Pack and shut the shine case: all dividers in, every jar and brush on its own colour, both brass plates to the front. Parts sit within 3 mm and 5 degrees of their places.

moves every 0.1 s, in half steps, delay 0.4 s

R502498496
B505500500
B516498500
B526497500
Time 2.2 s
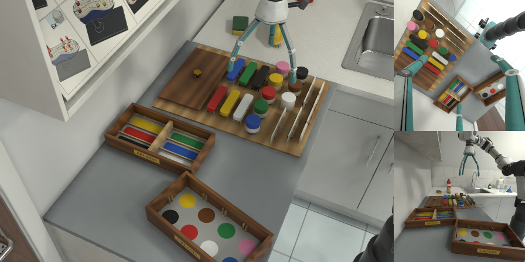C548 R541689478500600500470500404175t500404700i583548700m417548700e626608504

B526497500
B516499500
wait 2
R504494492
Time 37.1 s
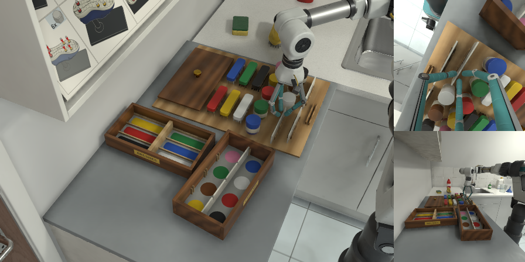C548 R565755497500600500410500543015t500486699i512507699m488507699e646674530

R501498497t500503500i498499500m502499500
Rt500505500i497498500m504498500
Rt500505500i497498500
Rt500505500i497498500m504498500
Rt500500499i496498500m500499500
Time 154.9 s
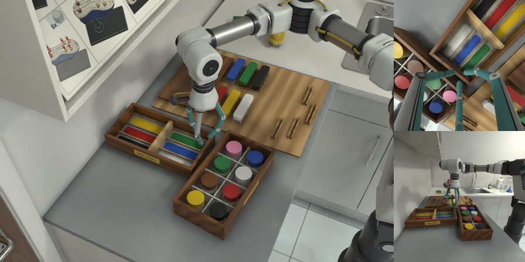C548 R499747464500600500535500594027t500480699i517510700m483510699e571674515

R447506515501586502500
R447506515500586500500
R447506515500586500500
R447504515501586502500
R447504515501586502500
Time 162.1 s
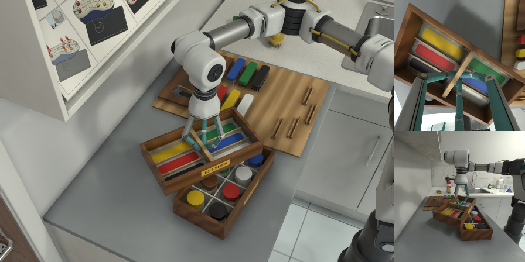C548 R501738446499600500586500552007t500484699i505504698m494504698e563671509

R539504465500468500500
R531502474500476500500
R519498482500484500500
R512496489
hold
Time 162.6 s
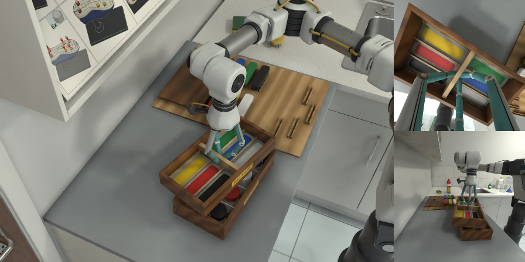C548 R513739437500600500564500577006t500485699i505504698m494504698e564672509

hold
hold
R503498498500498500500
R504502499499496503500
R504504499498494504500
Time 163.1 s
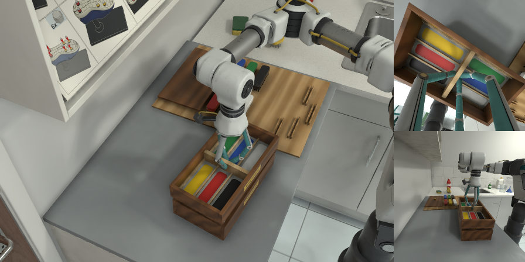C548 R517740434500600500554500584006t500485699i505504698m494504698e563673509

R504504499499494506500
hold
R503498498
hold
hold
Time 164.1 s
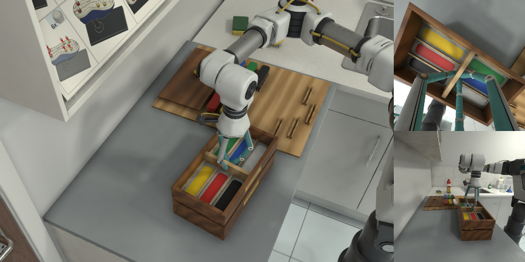C548 R517741434498600499551502586006t500485699i504504698m494504698e565674510

hold
hold
R501498497498500501500
R502500499
R502504499
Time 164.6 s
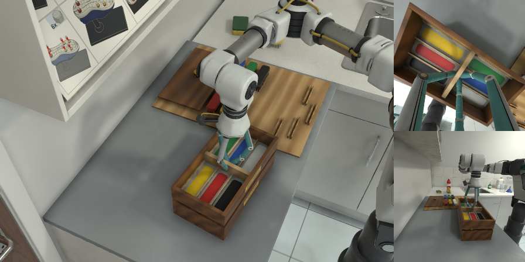C548 R517742434498600499551502586006t500485699i504504698m494504698e565674510

R503506498
R502510496
R502510496
hold
hold
hold
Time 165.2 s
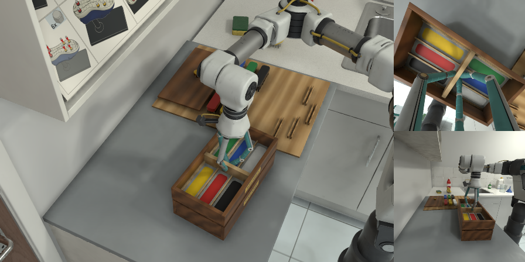C548 R517743434497600498551503586006t500485699i504504698m494504698e565675511

hold
R501502497t500511496i498493498m502494498
Rt500501500i499500500m500500501
Rt500499500i501500500m499500500
Rt500498500i502500500m498500500
Rt500498500i503500500m498500499
Rt500498500i503501500m497501500
Rt500496500i511504501m492504501
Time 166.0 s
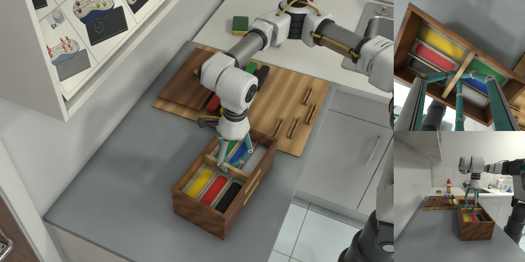C548 R517744434497600498551503586007t500484699i504505698m494505698e565676511

Rt500497500i511504501m492504501
Rt500499500i508503501m494503501
Rt500502500
hold
Rt500501500
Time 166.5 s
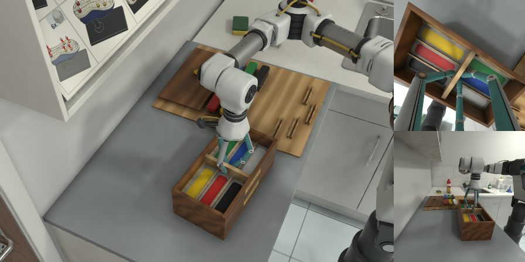C548 R517745434497600498551503586017t500480699i510507698m489507698e565676511

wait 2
R503474498m499500501
R504452502t500497500i503501500m496502501
R511436524500510500500t500491500i508504500m492504500e523468518
R519438552500520500500t500489500i509505500m491505500e552466540
R533456594500536500500i507504500m493504500
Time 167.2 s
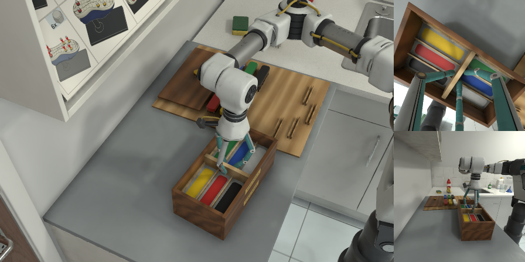C548 R517745434497600498551503586026t500480699i517510699m484510699e565676511

R544476627499548498500
R553494651501558497500
R556500658501560497500
R556504658501562497500
R556506658501562497500
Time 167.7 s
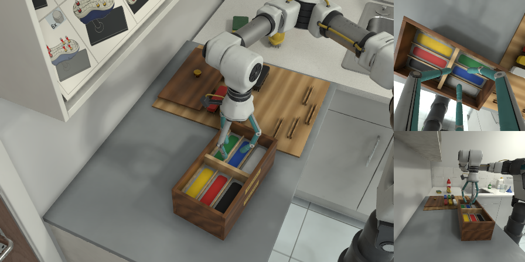C548 R520734444497600499562503579049t500469699i527515699m474515700e572670516

R555516657501562497500
R554526655501560497500
R554534655501560497500
R554538655502560499500
R554542655502560499500
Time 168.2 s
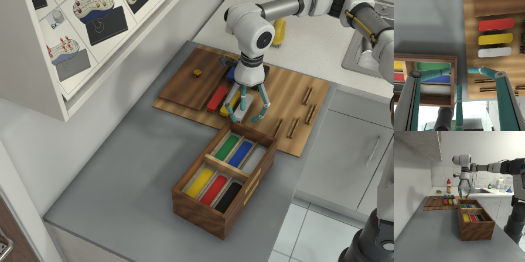C548 R531735477498600499589503545050t500469699i527515699m473515700e601671529

R554542655502560499500
R554542655502558499500
R554542652502558499500
R550538643502554499500
R545534629502550499500
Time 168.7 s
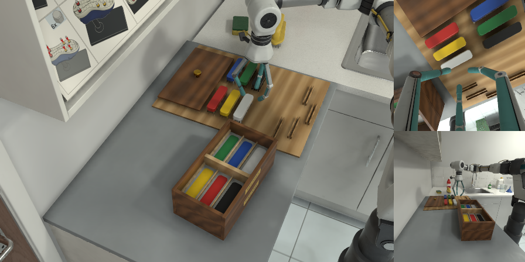C548 R542743510499600499600501504050t500469699i527515699m473515700e627672532

R536526601503540501500
R527518571503528501500
R516508540503516501500
hold
R502498503
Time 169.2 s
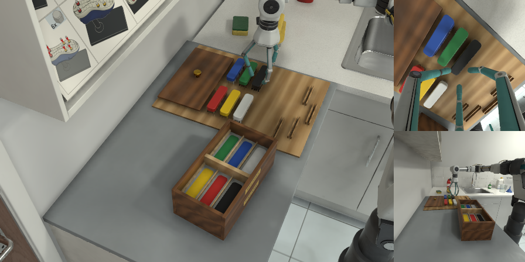C548 R552752540500600499594500466050t500469699i527515699m473515700e640671531

hold
hold
R503510498e498516501
R503524498
R503534498
R501532497
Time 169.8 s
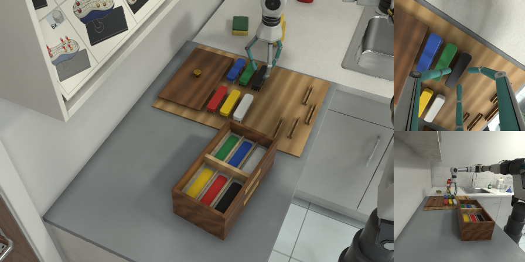C548 R555754547499600500590500457050t500469699i527515699m473515700e643671531

R502522496
R502510496
hold
Rt500503500i498499500m503499500
Rt500505500i496498500m505498500
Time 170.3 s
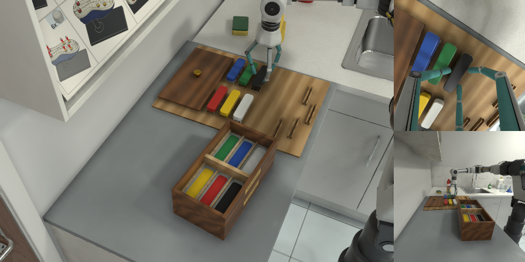C548 R555759547499600500590500457050t500469699i527515699m473515700e643673531

Rt500505500i496498500m505497500
Rt500499500i496498500m504497500
Rt500499500i496497500m500499500
Ri496497500
Ri496497500
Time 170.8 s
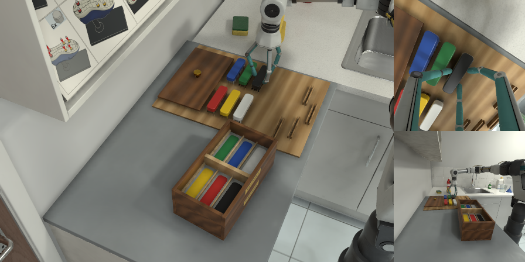C548 R555760547499600500590501457044t500472700i525515699m476515700e642673531

Ri496497500
Ri495497500
Rt500504499i497497499m504498499
Rt500508498i494495497m508495497
Ri495495497m508495498
Ri496495498m504496499
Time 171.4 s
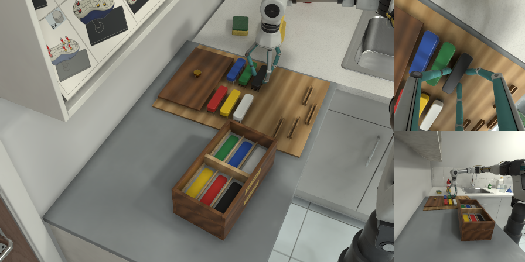C548 R555760547499600500590500457041t500470700i520512700m477514700e642673531

Ri498494499m501496500
Rm500496500
hold
hold
R501484497
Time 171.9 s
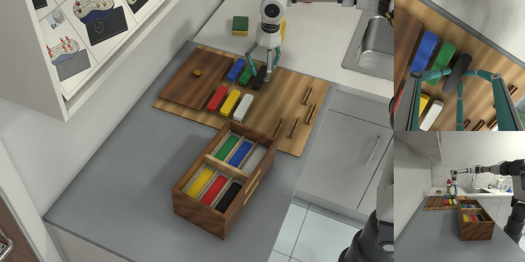C548 R555760547499600500590500457034t500471699i516512699m482512698e642673531

R501470497i499493499m500495499
R501454497
R500442493
R495430475501500497500
R488424450499500496500
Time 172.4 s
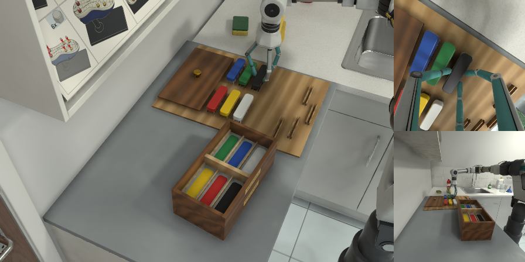C548 R555759547499600500590500457035t500471699i516512699m482512699e642673531

R475428411497502495500
R465438379495504493500
R459446356495504493500
R457450347497504492500
R455450344495504493500
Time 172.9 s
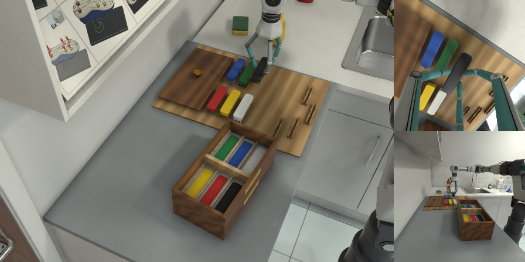C548 R554747543501600500590499457035t500470699i517511699m482511698e642672531

R457450343494504492500e409502502
R457452343494504492500
R457454343494504492500
R457462343494504492500
R456470341494504492500
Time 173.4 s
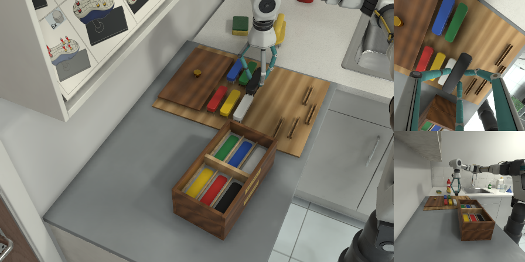C548 R545736514505600497589495454035t500470699i517511699m482511698e630674532

R455482339496504491500
R455488339496504491500e371504461
R455494339494504492500
R456496338495504493500
R456496338495504493500
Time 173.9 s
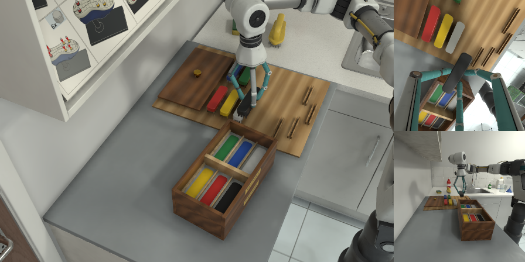C548 R536729482510599494587488452035t500470699i517511699m482511698e606674530

R455496337495504493500
R455498337494504492500
R455500339495504493500
R460502350495504493500
R464502367497504495500
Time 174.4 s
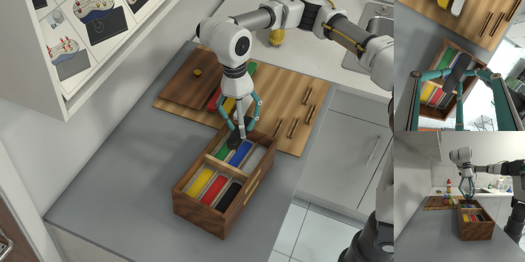C548 R526728449516598491584481450035t500470699i517511699m482511698e577675519

R473502394497502495500
R482502425496502498500
R491500455
hold
hold
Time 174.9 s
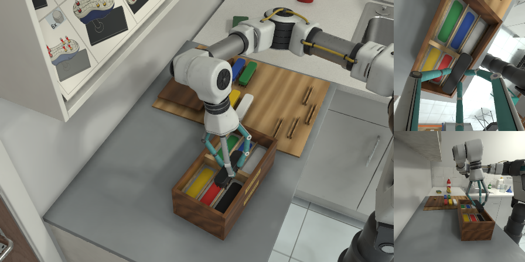C548 R518729418521597488582475448035t500470699i517511699m482511698e554677499

hold
hold
R501518497500502500500
R502538496
R502560496
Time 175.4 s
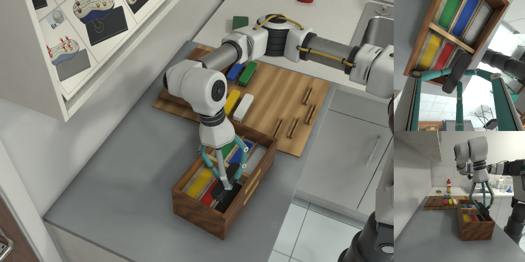C548 R516729411522597486581474448035t500470699i517511699m482511698e548677493

R502566496
R501558497
R501540497t500506499i499496499m499497500
R501522497t500502500i500499500m500499500
Rt500499500i501500500m499500500
Rt500499500i501500500m499501500
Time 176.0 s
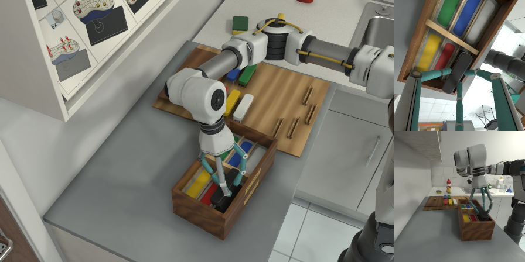C548 R516737411522597486581474447035t500470699i517511699m482511698e549682493

Rt500498500i502501500m498501500
Rt500498500i503501500m497501500
hold
Rt500500499
Rt500502500
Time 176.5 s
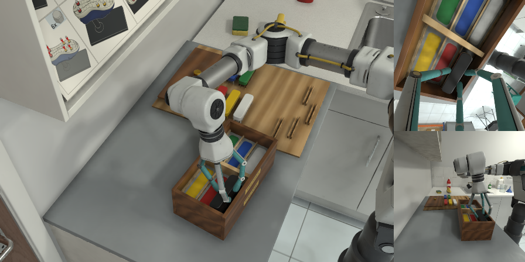C548 R516742411522597486581474447037t500468700i517512699m481512699e550684493

Rt500503500
hold
hold
Rt500501500
hold
hold
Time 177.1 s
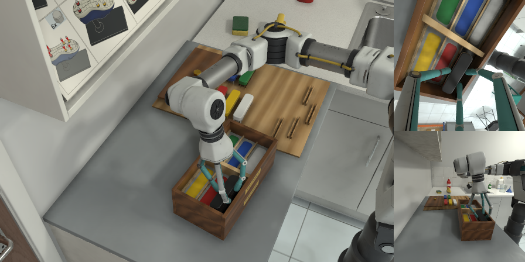C548 R516743411522597486581474447041t500469699i520513699m478513699e550684493

R503486498t500502500
R503474498
R501460497
R501450502t500500499i501501500m498501500
R506446523502500503500t500498500i506503500m496502500
R515448553503498505500m496502500
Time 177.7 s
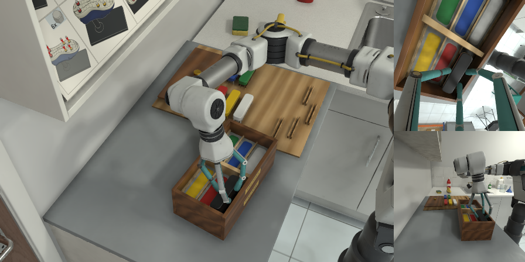C548 R516742411522597486581474447041t500470700i520513699m478513699e550684493

R524462595505496507500i505502500m497501500
R534482630506496508500t500499500
R537498652506494508500m499500501
R540506660507494510500
R540508660507494510500e625492593
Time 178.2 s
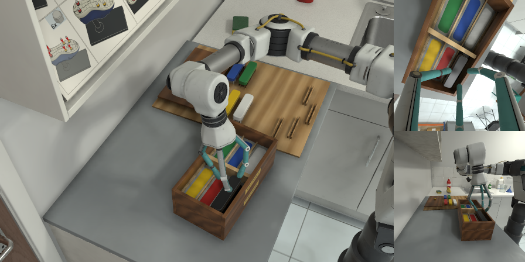C548 R517732416520597487582476447048t500469700i525516699m474515699e551679496

R540508660508494512500e632486586
R540506660507494510500
R540508660508494512500
R539518658507494510500
R538532654507494510500
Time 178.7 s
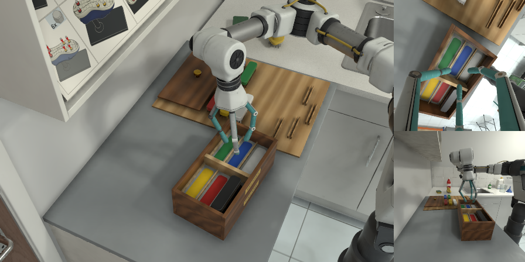C548 R523732448513599491585484450050t500468699i527516699m473515700e571677515

R536554648508494509500
R533572640508494509500
R532578627508494509500
R529572612506496508500
R523556589505496507500
